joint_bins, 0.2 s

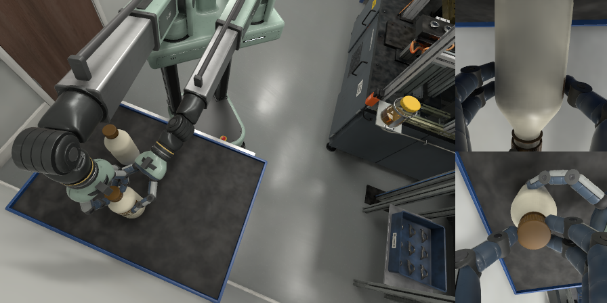R joints 30 106 275 0 -105 -155, 635 -504 1145, 1 -1 -100, -58 81 -1, 25, tips 0 -20 145, 12 22 146, -12 22 146. L joints -45 84 240 53 -19 -146, 631 -496 1063, 47 -83 -29, 87 49 0, 63, tips 0 39 145, 12 -41 147, -12 -42 147. Torso joints 693. Camera 840 -351 1705, -34 24 -91, 40 91 10

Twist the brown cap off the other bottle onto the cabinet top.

128 129 128 128 128 125 21 128 128 128 128 128 128 128 128 128 128 128 128 128 128 128 98 128 128 128 128 128 128 128 128 128 128
